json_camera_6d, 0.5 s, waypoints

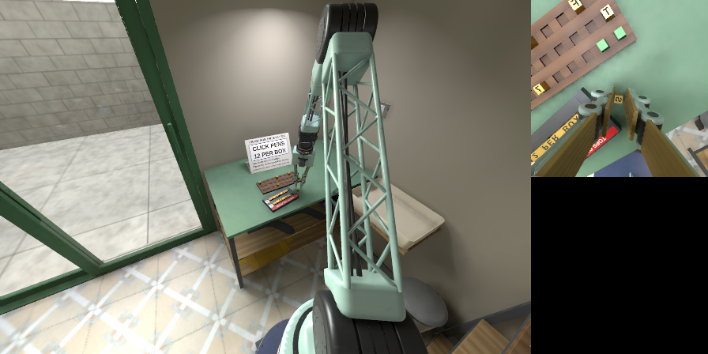R 211 38 1116, 0 77 64, 97 16 -20, 19. Base. Camera 804, 0 -77 -64
{"arm": {"position": [0.211, 0.038, 1.116], "rotation": [0.256, -0.620, 0.742, 0.967, 0.165, -0.195], "gripper": 0.019}, "base": [0.000, 0.000, 0.000]}

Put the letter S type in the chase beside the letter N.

{"arm": {"position": [0.211, 0.049, 1.123], "rotation": [0.243, -0.622, 0.744, 0.970, 0.157, -0.185], "gripper": 0.019}, "base": [0.000, 0.000, 0.000]}
